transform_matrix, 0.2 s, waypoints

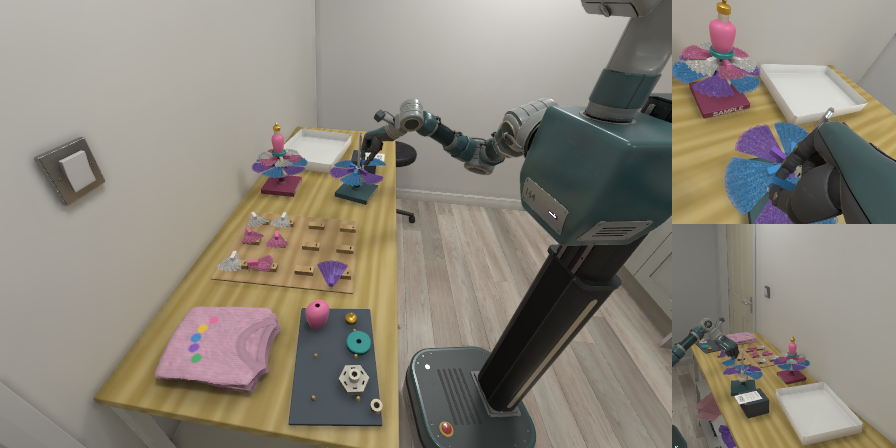R 389 -473 178, 29 10 -95, 43 -90 4, 0, tips 15 37 124, 16 57 125, 6 45 63, -10 42 56, -22 42 51. Base. Camera 555 506 634, -6 -80 -60, -100 5 2
matrix: 0.856 0.427 0.293 0.389 0.416 -0.904 0.101 -0.473 0.308 0.035 -0.951 0.178; gripper: 0.000; thumb: 0.015 0.037 0.124; index: 0.016 0.057 0.125; middle: 0.006 0.045 0.063; ring: -0.010 0.042 0.056; little: -0.022 0.042 0.051
base: 0.000 0.000 0.000

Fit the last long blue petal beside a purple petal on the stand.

matrix: 0.941 0.161 0.298 0.366 0.164 -0.986 0.018 -0.514 0.296 0.032 -0.955 0.167; thumb: 0.018 0.048 0.121; index: 0.017 0.047 0.121; ring: -0.010 0.043 0.055; little: -0.021 0.041 0.051
